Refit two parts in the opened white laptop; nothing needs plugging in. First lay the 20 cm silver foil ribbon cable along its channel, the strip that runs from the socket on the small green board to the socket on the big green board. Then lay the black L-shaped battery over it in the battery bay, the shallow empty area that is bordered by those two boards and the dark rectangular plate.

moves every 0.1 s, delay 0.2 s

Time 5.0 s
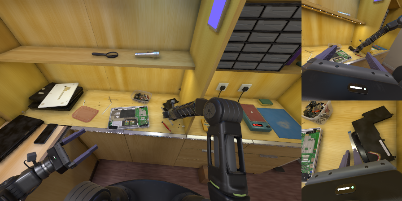C544 R535694406481581556596502529014e566576315 L432630321567507574574501433110e416581204

R501502480
R501501484499500500503
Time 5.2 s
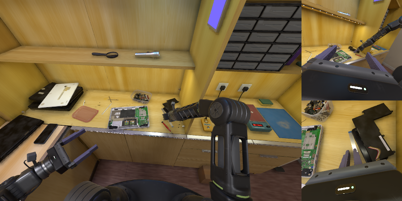C544 R535694402481580556596502529014e570575313 L432630321567507574574501433110e416581204

R502496491499499500500
R504491497499498500510
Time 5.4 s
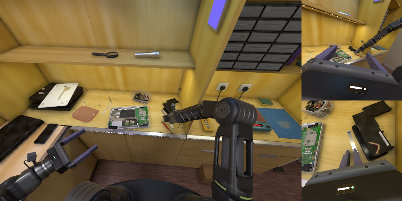C544 R535694399481580556596502529014e573574312 L432630321567507574574501433110e416581204

R508490503500497499500
R510494505501496498500
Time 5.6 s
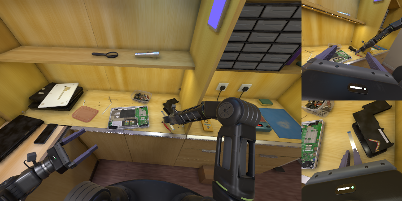C544 R535694396481581556596502530014e574573311 L432630321567507574574501433110e416581204

R507497503
hold
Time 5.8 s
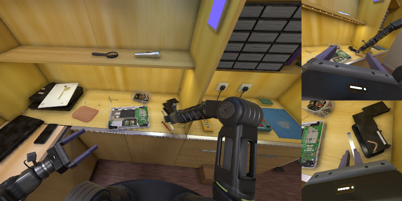C544 R537692396480581555595501532021e573571310 L432630321567507574574501433110e416581204

R500499500
hold
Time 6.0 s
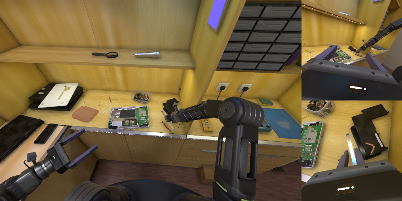C544 R538691397480581555594500534024e574571310 L432630321567507574574501433110e416581204

hold
hold
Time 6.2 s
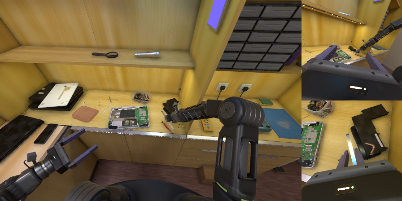C544 R538691397480581555594500534024e573571310 L432630321567507574574501433110e416581204

R500502499500499500500
R500505499500497500500
R500507500500497500500
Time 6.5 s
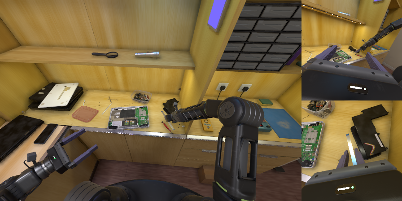C544 R538691397480581555594500534024e573571310 L432630321567507574574501433110e416581204

R500507500500498500500
R500505500500498500500
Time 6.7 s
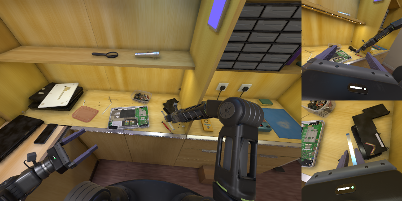C544 R538692397479581555593500536024e574572310 L432630321567507574574501433110e416581204

R500503500
hold
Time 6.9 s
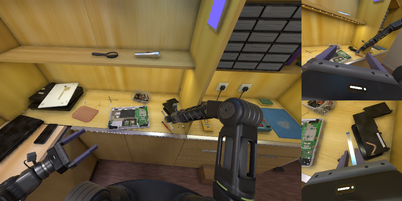C544 R538694397478581554593500537024e575574311 L432630320567507574574501433110e416581204

hold
hold
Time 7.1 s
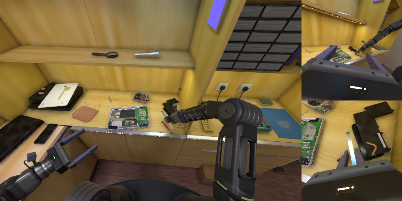C544 R538695398478581554592500538024e576575311 L432630321567507574574501433110e416581204

R501501499500500500489
hold
hold
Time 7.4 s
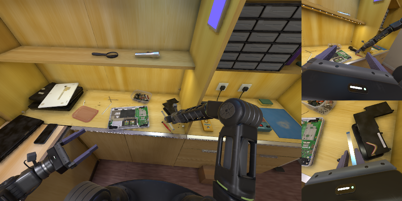C544 R538695398478581554592500538024e576575312 L432630321567507574574501433110e416581204

hold
hold
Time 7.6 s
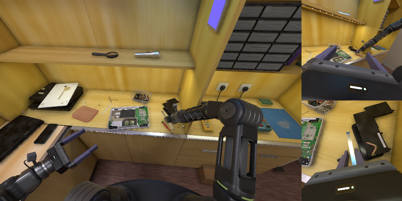C544 R538695398478581554592500538020e576575311 L432630321567507574574501433110e416581204

hold
R500500500
R500498500
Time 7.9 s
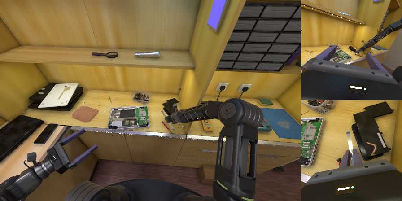C544 R538695398478581554592500538014e576575311 L432630321567507574574501433110e416581204

hold
R501498499
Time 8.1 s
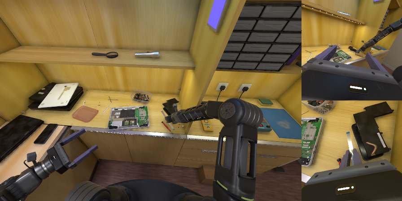C544 R538695398478581554592500538013e576575311 L432630321567507574574501433110e416581204

hold
hold
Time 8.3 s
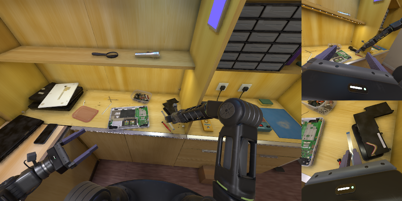C544 R538694398478581554592500538013e576574311 L432630321567507574574501433110e416581204

hold
R500492499
R500483499
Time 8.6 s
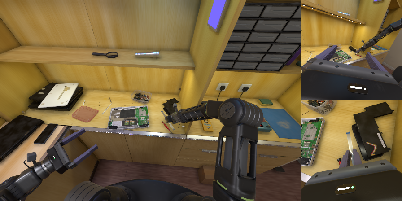C544 R538694397478581554592500538013e576574311 L432630321567507574574501433110e416581204

R499476498500499500500
R497473497500498500500
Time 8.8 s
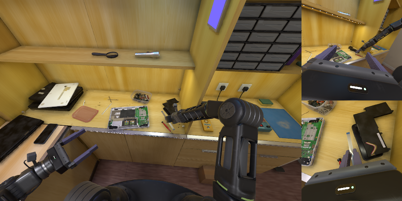C544 R538693397478581554592500538013e575573310 L432630320567507574574501433110e416581204

R484473497500495500500
R470475497500492500500
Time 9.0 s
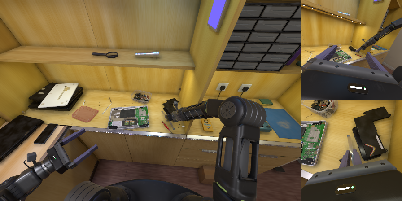C544 R538688397477581554592500539013e573569308 L432630321567507574574501433110e416581204

R459479498501488499500
R456485497501485499500
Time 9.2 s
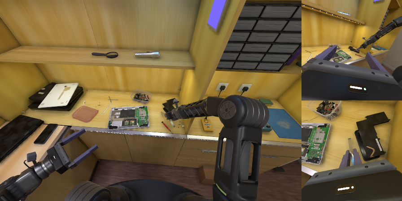C544 R535682397475581554591500542013e568565305 L432630321567507574574501433110e415581204

R458492497500483500500
R461497497501483500500e494507507
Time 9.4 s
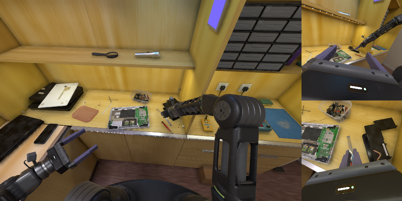C544 R529678396472581552588500547013e563562304 L432630321567507574574501433110e416581204

R462499497501483500500e496509509
R463499497501483500500e494510509
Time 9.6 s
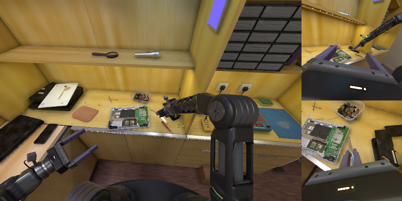C544 R517675396465581548580499560013e559562304 L432630321567507574574501433110e416581204

R463498497501482500500e492510510
R463499497501482500500e490511510
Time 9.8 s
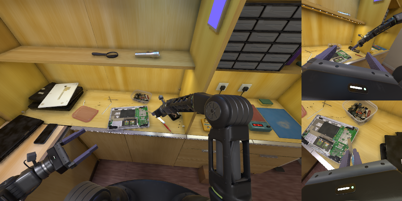C544 R508675395460580543571498570013e558564306 L432630321567507574574501433110e416581204

R463499497501483500500e488512510
R463499496501483500500e487514510
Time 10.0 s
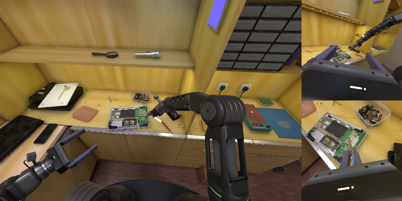C544 R500675395454580538561497579013e556566308 L432630320567507574574501433110e416581204

R463498496501483500500e486515510
R463498497501483500500e485517510
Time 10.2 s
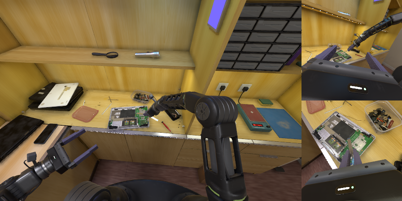C544 R493675394451580534553497585013e553569310 L432630320567507574574501433110e416581204

R464498497501483500500
R464499496501483500500
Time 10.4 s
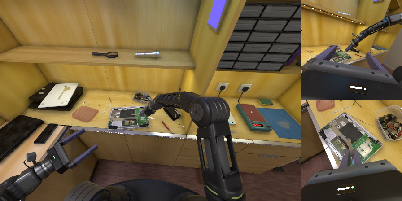C544 R483675393447580526538496592014e550572313 L432630321567507574574501433110e416581204

R462500496501483500500
R461502496501483500500
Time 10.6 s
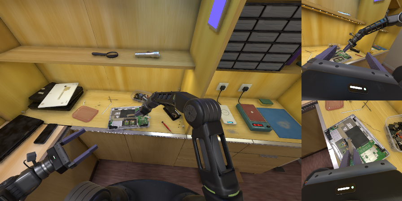C544 R475674393444581519526495596014e546576315 L432630320567507574574501433110e416581204

R461506496501484500500
R462508497501486500500
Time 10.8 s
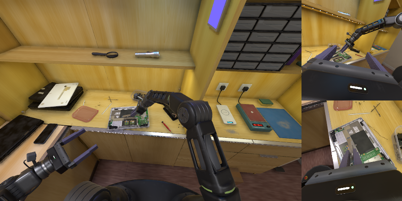C544 R466675392442581512513495599014e541582317 L432630321567507574574501433110e416581204

R471507497501491500500
R481504498501495501500
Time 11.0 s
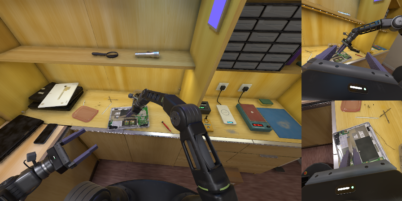C544 R457676391441581505500494600013e535589319 L432630320567507574574501433110e416581204

R492501499
hold
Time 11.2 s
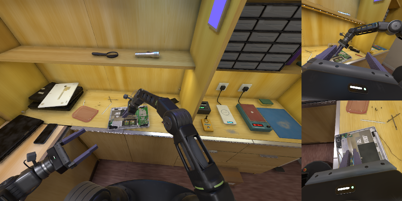C544 R451678390442581500492494600013e530597320 L432630320567507574574501433110e416581204

hold
hold
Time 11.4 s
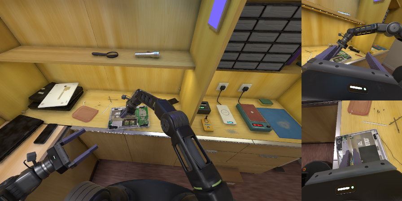C544 R448679390441581500490493599013e529599320 L432630320567507574574501433110e416581204

hold
R500499499
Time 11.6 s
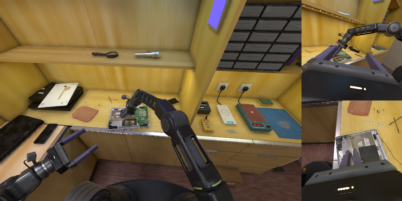C544 R448679390441581500491493599013e529599320 L432630320567507574574501433110e416581204

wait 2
R503501501498502503500
R505504503496505506500
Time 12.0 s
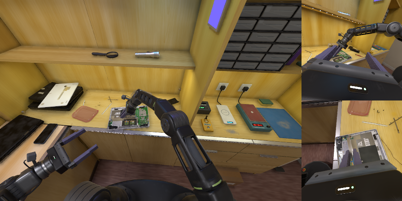C544 R448679390441581500491493599013e529599320 L432630320567507574574501433110e416581204

R506506502495506507500
R504507501496505507500
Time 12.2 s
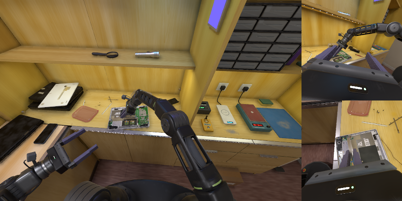C544 R448678390440580500491494599013e530599321 L432630320567507574574501433110e416581204

R500513500498503504500
R496520499
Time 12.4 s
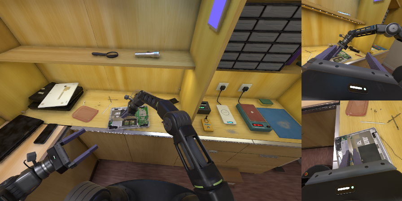C544 R450680391436577500497498600013e532600322 L432630320567507574574501433110e416581204

R496519499
R500516499500500501500
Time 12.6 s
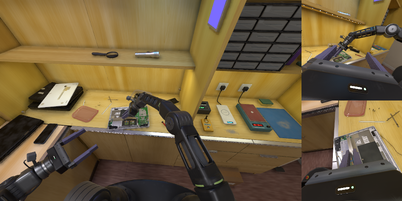C544 R450682392433574500499500600013e534602323 L432630320567507574574501433110e416581204

R501511499
R501507500500500500514
